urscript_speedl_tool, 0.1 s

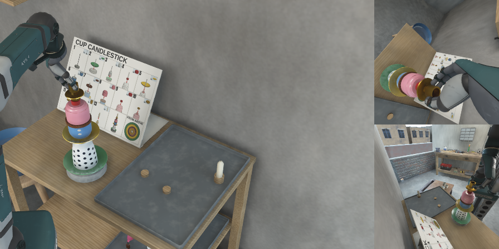R -324 765 1094, 48 87 -5, -53 34 78, 29, tips 15 25 124, 23 69 125, 6 68 125. Base. Camera 1121, 2 64 77, 100 -3 0

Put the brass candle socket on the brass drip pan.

speedl(in_tool([-0.004, -0.003, 0.001, 0.29, 1.28, 1.43]), a=5)
rq_move(226)
set_thumb([0.000, 0.000, 0.000])
set_index([0.000, 0.000, 0.000])
set_middle([0.000, 0.000, 0.000])
set_base([0.000, 0.000, 0.00])
